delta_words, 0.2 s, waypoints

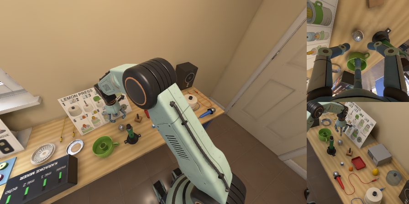R -243 571 403, 0 100 1, 52 1 -86, 48, tips 0 -31 147, 30 17 147, -27 15 147. Base. Camera 734, 0 72 69, 100 0 0

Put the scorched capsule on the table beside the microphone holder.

R right 14 up 47 near 12 tipaway 0 close 5t500501500i496498500m501499500 B500500500
